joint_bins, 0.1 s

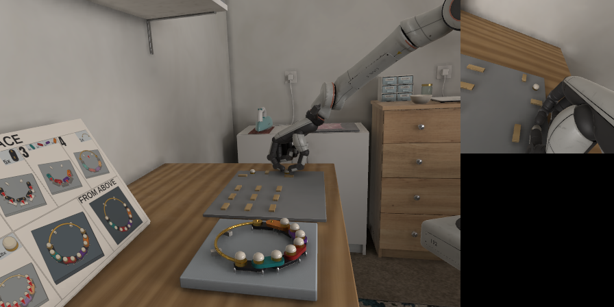R joints 59 9 115 34 33 -54, 441 -427 13, 14 15 -98, 73 -68 0, 1, tips 24 49 155, 26 81 157, 9 62 95, -14 58 85, -30 58 77. Torso joints 343. Base. Camera 812 626 334, -17 -96 -22, -98 18 -6

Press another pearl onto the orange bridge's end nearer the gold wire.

128 128 128 128 128 128 0 128 128 128 128 128 128 128 128 127 128 128 127 128 129 126 128 128 128 128
